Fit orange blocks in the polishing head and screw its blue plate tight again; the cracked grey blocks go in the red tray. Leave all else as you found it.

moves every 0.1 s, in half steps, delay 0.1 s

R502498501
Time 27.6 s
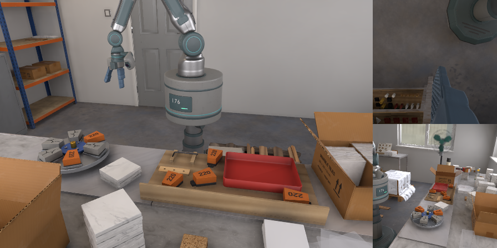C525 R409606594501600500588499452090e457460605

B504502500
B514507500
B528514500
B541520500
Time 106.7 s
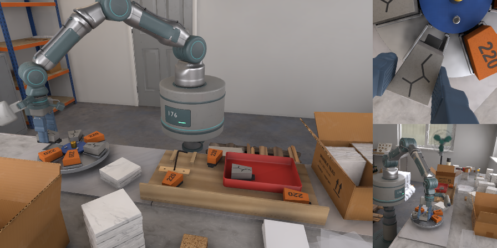C525 R366619465493600502499502400051e434501514

R553414495502488501500
R580412494502472501500
R606432491504448501500
R625460490504428501500
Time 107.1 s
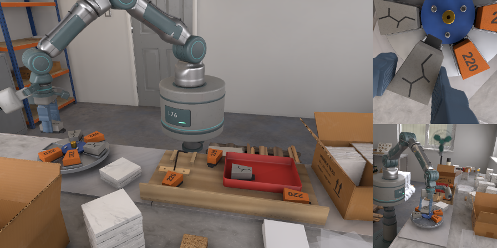C525 R378604464491600501512502401051e445485517

R636486488506414502500
R638492487506410502500
R639496489506408500500
R639496489506408500500
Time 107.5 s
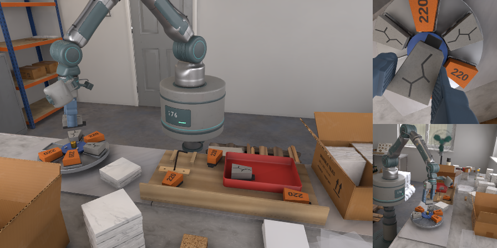C525 R404601461489599498565506424051e460474518

R639498489506408500500
R640498487506408502500
R640498487506408502500
R640498487506408502500
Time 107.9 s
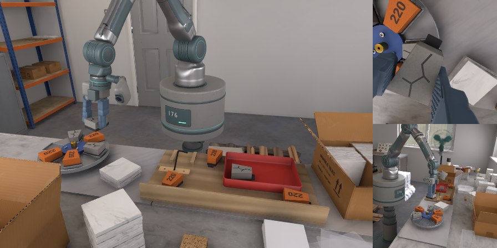C525 R431601459490599496597509479051e474467518

R638498487504408499500
R638498487504408499500
R639498489506408500500
R639498489506408502500
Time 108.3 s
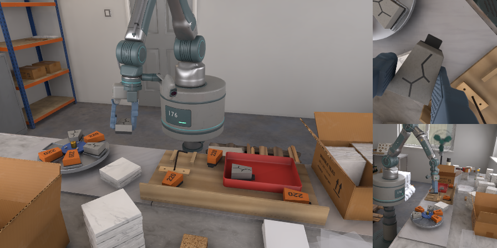C525 R458601456492599493590510541051e486464518

R640498487504408501500
R640496487504408501500
R637496489504408501500
R637498489506408502500
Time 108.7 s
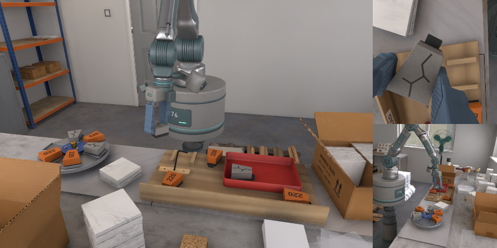C525 R482601453495600492554509583051e495463518

R637498489506408500500
R639498489506408500500
R639496489504408501500
R639496491504408501500
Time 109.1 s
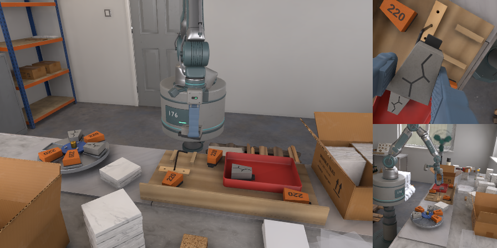C525 R513601450498600495485505599051e510464515

R637496489504408501500
R637498489504408499500
R637498489504408499500
R637504491502410501500
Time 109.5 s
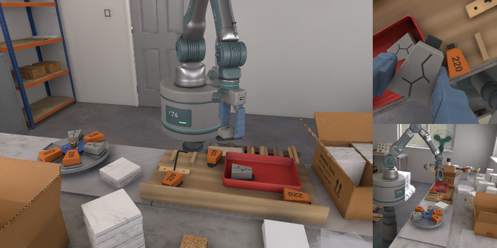C525 R540601448500600498429501571051e523468512

R627520490502422501500
R614540491502436501500
R589562493502456499500
R568576493501474498500
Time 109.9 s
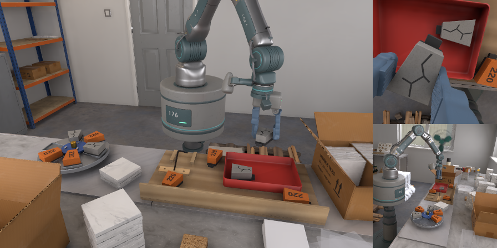C525 R564607446499600500404499526051e536477507

R544574497
R531560500
R515534500
hold
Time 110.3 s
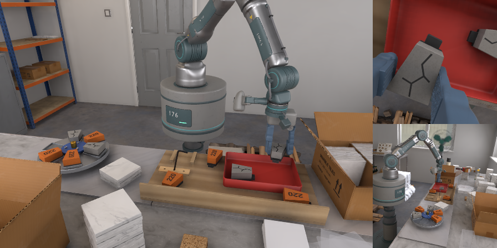C525 R572620445499600501402499519051e542485502

hold
hold
hold
hold
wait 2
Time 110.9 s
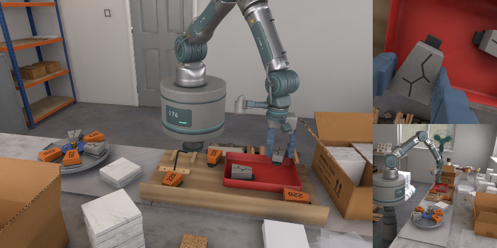C525 R573622445500600500402500520051e542486501

R497496503
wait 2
R499496502
hold
R499504502
R500520500
